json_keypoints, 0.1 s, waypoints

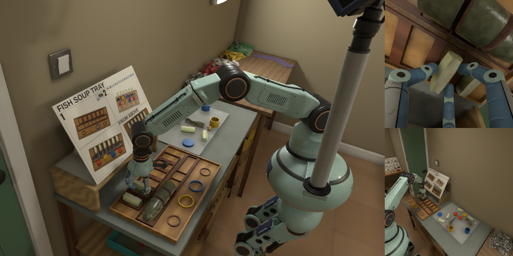R 510 372 46, 1 0 -100, 2 100 0, 37, tips 0 -29 146, 22 12 146, -22 13 146. Base. Camera 90 1057 885, 27 -78 -56, -91 -40 11
{"arm": {"points": [509.1, 371.5, 166.1, 509.7, 343.3, 46.0, 510.8, 400.1, 46.2], "thumb": [0.0, -29.0, 146.5], "index": [22.1, 12.3, 145.6], "middle": [-21.5, 12.6, 145.6]}, "base": [0.0, 0.0, 0.000]}

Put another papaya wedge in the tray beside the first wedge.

{"arm": {"points": [508.9, 371.4, 162.1, 509.8, 350.8, 42.0, 510.6, 392.7, 42.2], "thumb": [0.0, -23.0, 144.8], "index": [20.8, 7.6, 144.5], "middle": [-20.1, 8.0, 144.4]}, "base": [-0.5, 0.0, 0.000]}
